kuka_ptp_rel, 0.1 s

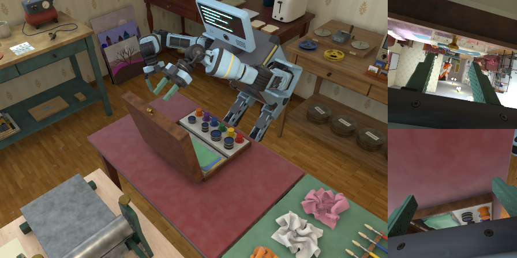R joints 134 63 -79 107 114 -85 -37, 500 -254 127, 5 42 -90, -100 10 0, 110. L joints 156 14 -85 50 69 -69 39, 775 146 408, 87 -2 -50, 1 100 -2, 50. Torso joints 260. Base. Camera 1343 977 1126, -49 -56 -67, -73 68 -4

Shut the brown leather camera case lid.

R: PTP_REL {A1 0.01, A2 0.05, A3 0.02, A4 0.09, A5 0.01, A6 0.00, A7 0.05}
L: PTP_REL {A1 -0.68, A2 -0.99, A3 0.13, A4 -2.13, A5 -0.14, A6 0.92, A7 -1.01}
